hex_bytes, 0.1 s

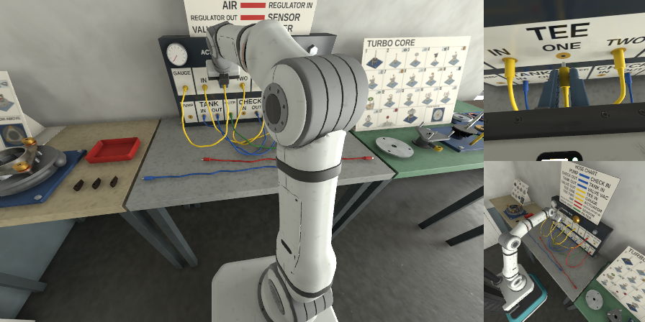R -74 227 694, -9 72 68, 99 -1 14, 13. Base. Camera 1278, 0 69 72, 100 0 0

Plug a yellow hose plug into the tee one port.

800800800800800800FEA800800800
